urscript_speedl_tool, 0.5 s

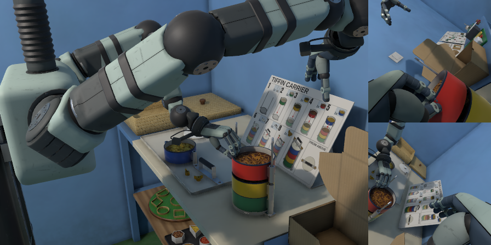R 270 234 765, 0 99 17, -3 -17 99, 81, tips 13 -10 103, 18 89 104, 3 90 105, -11 90 102. L 111 495 984, 49 83 -27, -69 55 46, 0, tips 13 -35 103, 17 -45 105, 3 -43 105, -10 -46 101. Base. Camera 654, -2 36 93, 100 6 0

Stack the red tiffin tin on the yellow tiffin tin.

speedl(in_tool([0.000, 0.000, 0.000, 0.00, 0.00, 0.00]), a=5) # right
rq_move(0) # right
set_thumb([0.000, 0.000, 0.000]) # right
set_index([0.000, 0.000, 0.000]) # right
set_middle([0.000, 0.000, 0.000]) # right
set_ring([0.000, 0.000, 0.000]) # right
speedl(in_tool([0.001, 0.010, 0.015, 0.00, 0.00, 0.00]), a=5) # left
rq_move(254) # left
set_thumb([0.000, 0.000, 0.000]) # left
set_index([0.000, 0.000, 0.000]) # left
set_middle([0.000, 0.000, 0.000]) # left
set_ring([0.000, 0.000, 0.000]) # left
set_base([0.000, 0.000, 0.000])
